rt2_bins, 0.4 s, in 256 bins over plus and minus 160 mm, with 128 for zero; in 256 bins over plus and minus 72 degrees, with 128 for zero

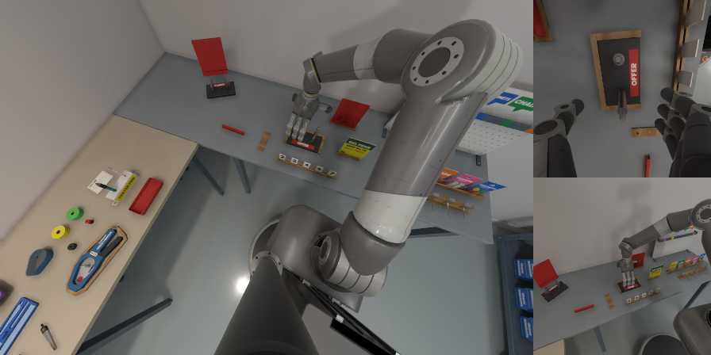R 540 312 121, 0 0 -100, -100 -4 0, 127, tips 0 -78 176, 30 72 178, 0 73 178, -30 73 178. Base. Camera -11 185 816, 31 18 -93, 50 -87 0

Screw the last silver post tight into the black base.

0 128 128 128 128 128 128 91 128 135 127 128 117 128 128 116 128 128 117 128 128 128 128
